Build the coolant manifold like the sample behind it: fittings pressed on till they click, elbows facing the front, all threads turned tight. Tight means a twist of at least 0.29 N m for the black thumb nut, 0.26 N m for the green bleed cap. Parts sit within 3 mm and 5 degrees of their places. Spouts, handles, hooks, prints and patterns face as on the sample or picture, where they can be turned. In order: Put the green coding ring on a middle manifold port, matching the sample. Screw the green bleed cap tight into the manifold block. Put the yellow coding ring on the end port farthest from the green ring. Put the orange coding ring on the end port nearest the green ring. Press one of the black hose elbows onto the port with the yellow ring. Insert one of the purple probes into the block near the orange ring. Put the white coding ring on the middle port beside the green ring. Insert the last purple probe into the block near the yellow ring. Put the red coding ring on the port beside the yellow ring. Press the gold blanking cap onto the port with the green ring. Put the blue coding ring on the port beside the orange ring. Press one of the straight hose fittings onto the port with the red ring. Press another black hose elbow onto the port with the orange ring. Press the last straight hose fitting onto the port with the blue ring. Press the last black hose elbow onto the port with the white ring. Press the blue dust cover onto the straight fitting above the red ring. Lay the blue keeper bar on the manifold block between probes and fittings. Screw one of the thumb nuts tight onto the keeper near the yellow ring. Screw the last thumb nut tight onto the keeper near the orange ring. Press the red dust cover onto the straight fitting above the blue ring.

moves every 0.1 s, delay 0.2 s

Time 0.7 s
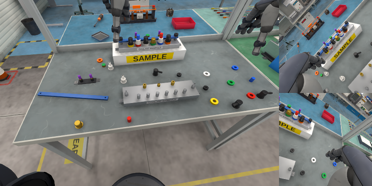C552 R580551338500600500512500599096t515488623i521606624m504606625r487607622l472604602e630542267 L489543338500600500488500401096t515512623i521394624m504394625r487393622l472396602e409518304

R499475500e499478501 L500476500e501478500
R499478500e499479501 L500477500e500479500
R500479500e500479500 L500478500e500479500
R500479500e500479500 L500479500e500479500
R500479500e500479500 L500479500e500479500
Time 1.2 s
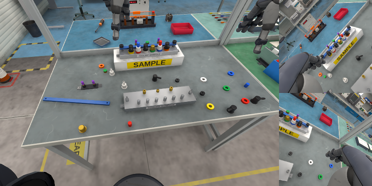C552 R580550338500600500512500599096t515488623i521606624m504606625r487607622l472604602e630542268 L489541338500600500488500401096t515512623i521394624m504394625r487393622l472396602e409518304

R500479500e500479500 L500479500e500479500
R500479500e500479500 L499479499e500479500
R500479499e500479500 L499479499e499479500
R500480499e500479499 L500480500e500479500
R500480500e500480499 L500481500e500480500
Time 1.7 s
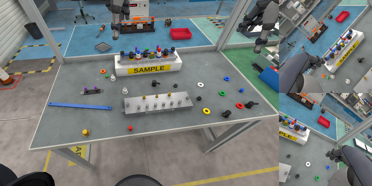C552 R580550338500600500512500599096t515488623i521606624m504606625r487607622l472604602e630542268 L489541338500600500488500401096t515512623i521394624m504394625r487393622l472396602e409518304

R500481500e500481500 L500481500e500481500
R500480500e500481500 L500480500e500480500
R500479500e500480500 L500479500e500479500
R500479500e500479500 L500479500e500479500
R500480500e500480500 L500480500e500480500
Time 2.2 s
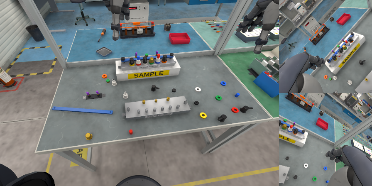C552 R580550338500600500512500599096t515488623i521606624m504606625r487607622l472604602e630542268 L489541338500600500488500401096t515512623i521394624m504394625r487393622l472396602e409518304

R500483500e501481499 L500483500e499482500
R500489500e502485498 L500488500e499485501
R500494500e501492499 L500494500e499491501
L500499500
R500500500
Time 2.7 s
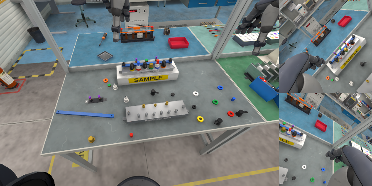C552 R580552338500600500512500599096t515488623i521606624m504606625r487607622l472604602e630543267 L489543338500600500488500401096t515512623i521394624m504394625r487393622l472396602e408518305

hold
hold
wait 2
Li501500500r500511501l500502501
Li502500500m501500500r500542494l502524507
Li502500500m502500500r502564467l506554496
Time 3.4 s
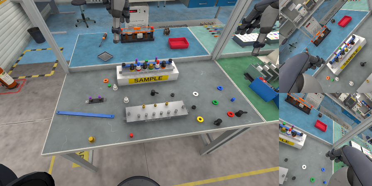C552 R580552338500600500512500599096t515488623i521606624m504606625r487607622l472604602e630543267 L489543338500600500488500401096t515512623i521394624m504394625r487393622l472396602e408518305

Lr503551448l507561468
Lr502524456l504538454
Lr501504479l502512463
Ll500500483
Lr500499495l501500494
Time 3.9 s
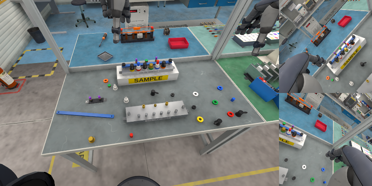C552 R580552338500600500512500599096t515488623i521606624m504606625r487607622l472604602e630543267 L489543338500600500488500401096t515512623i523394624m506394625r490460572l478462570e408518304

hold
Ri501500500r500489501l500498501 Lr500500498
Ri502500500m501500500r500458494l502476507 Lr500500499
Rm502500500r502437467l506446496
Ri502500500m502500500r503449447l507439468
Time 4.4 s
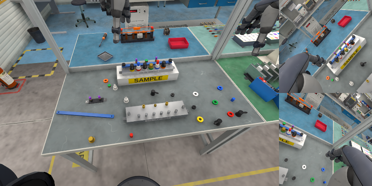C552 R580552338500600500512500599096t515488623i522605624m504606625r487600622l472602603e630543267 L489543338500600500488500401096t515512623i523394624m506394625r490460567l479461559e408518304

Rr502476456l505461455
Rr501496479l501489465
Rl500501483
Rr500500498
R499500499r500501496l501500497
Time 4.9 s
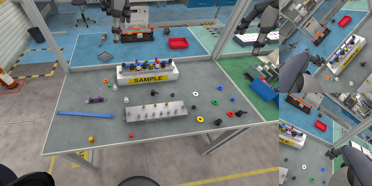C552 R580552338500600500512500599096t515488623i524605624m506606625r490539571l478539564e630543267 L489543338500600500488500401096t515512623i523394624m506394625r490460567l479461559e408518304

R498500499500500502500
R495501500500501504500r500500498
R493502500500502506500r500500499
R490503499500502509500
R487503498499503512500e503501495
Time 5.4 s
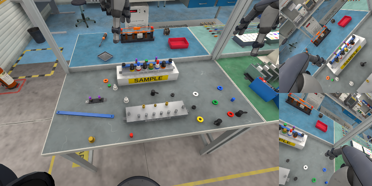C552 R578552338496600500513501599096t515488623i524605624m506606625r490540567l479539560e630543267 L489543338500600500488500401096t515512623i523394624m506394625r490460567l479461559e408518304

R483503497499504515500e503500494
R481502496498505518500e503504495
R478502494497505521500e503506495
R476500494496506523500e504507494
R475499493494508525500e504505493
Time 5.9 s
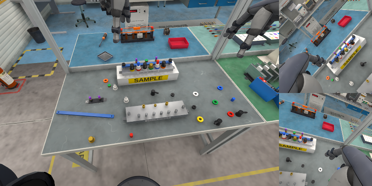C552 R570553337472596499519507598096t515488623i524605624m506606625r490540566l479539560e632544265 L489543338500600500488500401096t515512623i523394624m506394625r490460567l479461559e409518304

R474496492492509528500e504504492
R474493490489510530500e504505492
R474490489487511532500e505509491
R475487489485512534500e505509490
R477484490481512536500e505507489
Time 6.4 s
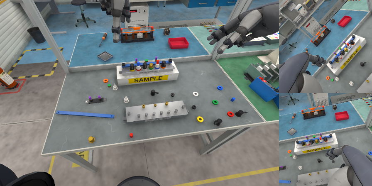C552 R553550331425566495525535590096t515488623i524605624m506606625r490540566l479539560e634548261 L489543338500600500488500401096t515512623i523394624m506394625r490460566l479461559e409518304

R480480490477513537500e505507489
R484478491474513538500e505507488
R488475493471513539500e505505487
R493474495468513541500
R498474498465513542500
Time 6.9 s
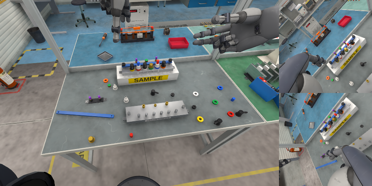C552 R540537326400501504503580560096t515488623i524605624m506606625r490540566l479539560e637552254 L489543338500600500488500401096t515512623i523394624m506394625r490460566l479461559e409518304

R504473502463513543500
R510474507460512545500
R516477511459511548500
R523480516459511550500
R528484519461511550500
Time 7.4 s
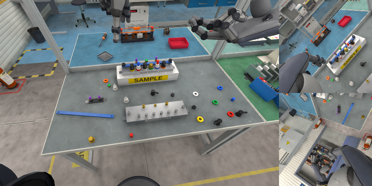C552 R542522328426448543446584509096t515488623i524605624m506606625r490540566l479539560e639554249 L489543338500600500488500401096t515512623i523394624m506394625r490460566l479461559e408518304

R532489521465511548500
R534495522469512546500
R536501523472513544500
R535507522474513542500e499506502
R534514520476514540500
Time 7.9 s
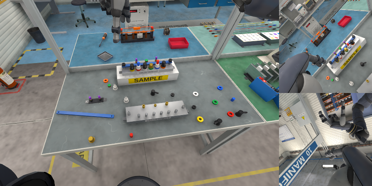C552 R561515341491459591400503491096t515488623i524605624m506606625r490540566l479539560e640554243 L489543338500600500488500401096t515512623i523394624m506394625r490460566l479461559e408518305

R532521517476514538500
R529525514476514536500e498506508
R524531510476514533500e497508511
R519536505476514530500e498510510
R515539500476513528500e496510511
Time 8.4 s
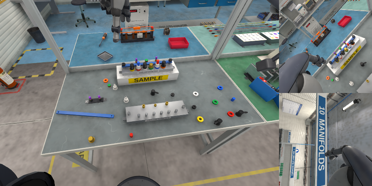C552 R582528352528522594432436535096t515488623i524605624m506606625r490540566l479539560e639558246 L489543338500600500488500401096t515512623i523394624m506394625r490460566l479461559e408518304

R511541496476512526500e496509510
R507541491476512522500e497509509
R503539487476511519500e496511511
R501537483477510517500e496510509
R499534481478509515500e496508508
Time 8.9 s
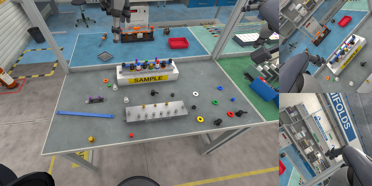C552 R588552349524573564478440577096t515488623i524605624m506606625r490540566l479539560e638564251 L489543338500600500488500401096t515512623i523394624m506394625r490460566l479461559e408518304

R498530480479508513500e497507506
R497527479480507511500e497507506
R497523479482506509500e498507504
R497519480484505507500e497507505
R496516482486504505500e497506506
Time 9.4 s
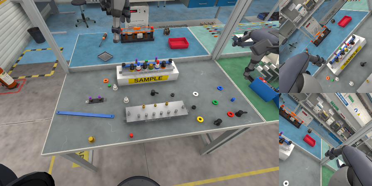C552 R587571337509596527503473596096t515488623i524605624m506606625r490540566l479539560e636568253 L489543338500600500488500401096t515512623i523394624m506394625r490460566l479461559e408518304

R497513484488503504500e497505505
R498509486491503503500e499504501
R499507489493502502500e499503501
R499505492495501502500
R499502496497501501500
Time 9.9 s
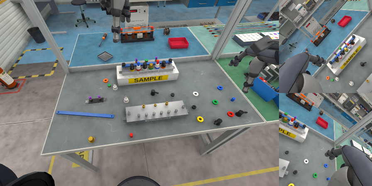C552 R585578327501600504511496599096t515488623i524605624m506606625r490540566l479539560e635571255 L489543338500600500488500401096t515512623i523394624m506394625r490460566l479461559e409518304

hold
hold
hold
hold
hold
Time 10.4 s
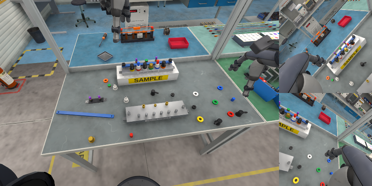C552 R585579325500600500512500599096t515488623i524605624m506606625r490540566l479539560e635571255 L489543338500600500488500401096t515512623i523394624m506394625r490460566l479461559e409518304

R500499500 L500499499
R500498500 L500498500
hold
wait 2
B498500494
B495500480
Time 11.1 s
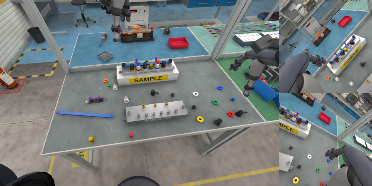C552 R585579325500600500512500599096t515488623i524605624m506606625r490540566l479539560e635571255 L489542338500600500488500401096t515512623i523394624m506394625r490460566l479461559e409518304

B492500464
R502499497 L502499497 B488501450
L504499497 B485501439
R503499497 B484501433
B484501432
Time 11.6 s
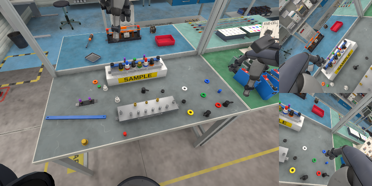C552 R585579325500600500512500599096t515488623i524605624m506606625r490540566l479539560e635570255 L489542338500600500488500401096t515512623i523394624m506394625r490460566l479461559e409518304

R499500499 B484501434
B485501440
B487501450
R499500501 B491500463
B495500478
